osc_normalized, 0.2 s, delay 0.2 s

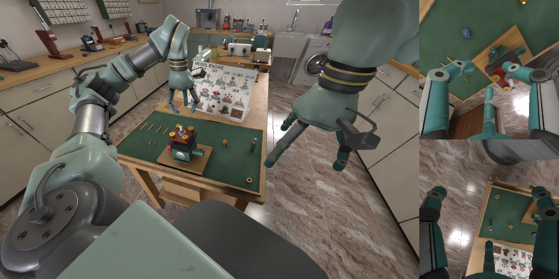R 383 -3 292, 0 0 -100, 0 100 0, 142, tips 0 -82 147, 71 41 147, -71 41 147. L 456 402 228, 0 0 -100, 11 -99 1, 54, tips 0 34 147, 31 -18 147, -30 -18 147. Base. Head 33 44. Camera 94 48 535, 60 39 -70, 55 -84 0

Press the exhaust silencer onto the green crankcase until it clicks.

[0.001, -0.002, 0.000, 0.000, 0.000, 0.000, -1.00, 0.000, 0.000, 0.000, 0.000, 0.000, 0.000, 0.000, 0.000, 0.000, 0.109, -0.237, -0.078, 0.002, 0.001, 0.202, 0.65, 0.000, -0.005, 0.000, -0.028, 0.014, 0.000, 0.009, 0.007, 0.000, 0.000, 0.000, 0.000, 0.000, 0.000]
